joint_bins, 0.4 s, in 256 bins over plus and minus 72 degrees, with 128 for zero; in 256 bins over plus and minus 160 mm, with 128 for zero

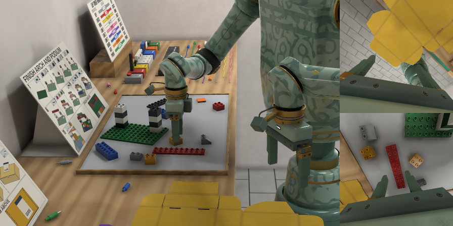R joints 29 29 -43 112 89 -136 132, 383 -169 72, 2 0 -100, -52 -85 -1, 48. L joints 44 75 -54 133 105 -106 88, 318 320 168, 0 0 -100, -1 -100 0, 110. Torso joints 387. Base. Camera 905 1207 736, -32 -87 -37, -93 36 -6

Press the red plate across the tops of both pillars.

126 127 129 126 124 131 124 110 128 128 128 128 128 128 128 255 128 128 128 128
